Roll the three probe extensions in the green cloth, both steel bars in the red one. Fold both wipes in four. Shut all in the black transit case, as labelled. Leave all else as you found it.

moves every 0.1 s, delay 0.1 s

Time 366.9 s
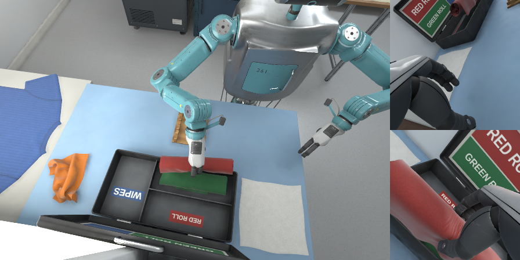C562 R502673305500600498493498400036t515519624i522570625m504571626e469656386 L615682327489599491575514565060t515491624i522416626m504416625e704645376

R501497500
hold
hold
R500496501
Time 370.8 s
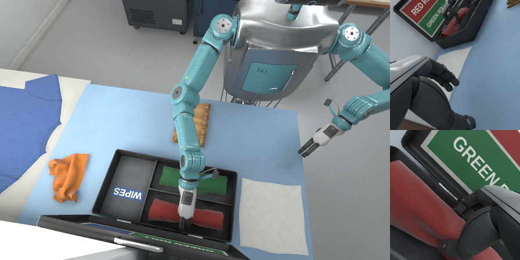C562 R493693263494597475481474405036t515519624i522570625m504571626e490660370 L615682327489599491575514565060t515491624i522416626m504416625e704645377

hold
hold
R500494501
hold
R500494501
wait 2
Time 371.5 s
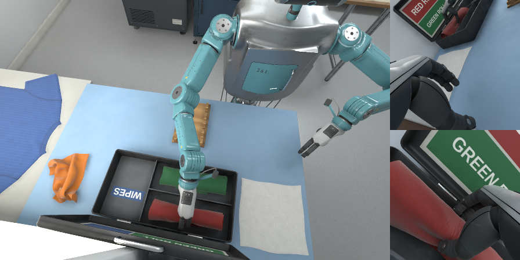C562 R493692263494597475481474405036t515519624i522570625m504571626e490659370 L615682327489599491575514565060t515491624i522416626m504416625e704645377

hold
R501496501
R501497502501500499500
R501499502503500499500
R500499502503500500500
R501500503504500500500
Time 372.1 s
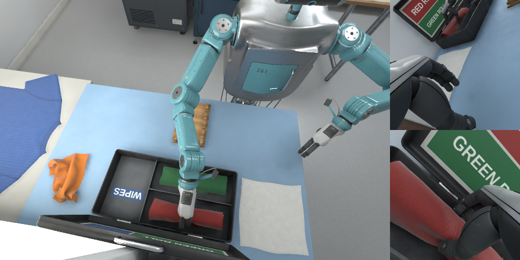C562 R493693263495597477481477405036t515519624i522570625m504571626e490659369 L615682327489599491575514565060t515491624i522416626m504416625e704645377

R501501504504500499500
R501501503504500499500
R501501503505500499500
R501500503505500499500
